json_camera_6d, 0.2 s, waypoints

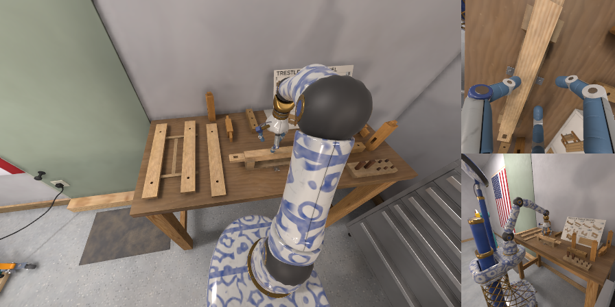R 179 -47 735, -3 63 78, 2 -78 63, 65, tips 0 -40 147, 35 20 146, -35 20 147. Base. Camera 643, 0 -63 -77
{"arm": {"position": [0.179, -0.047, 0.735], "rotation": [-1.000, -0.029, -0.009, 0.017, -0.776, 0.631], "gripper": 0.065, "thumb": [0.000, -0.040, 0.147], "index": [0.035, 0.020, 0.146], "middle": [-0.035, 0.020, 0.147]}, "base": [0.000, 0.000, 0.000]}

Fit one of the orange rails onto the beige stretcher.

{"arm": {"position": [0.109, -0.118, 0.757], "rotation": [-0.842, -0.453, 0.292, 0.538, -0.679, 0.499], "gripper": 0.065, "thumb": [0.000, -0.040, 0.147], "index": [0.035, 0.020, 0.146], "middle": [-0.036, 0.020, 0.147]}, "base": [0.000, 0.000, 0.001]}
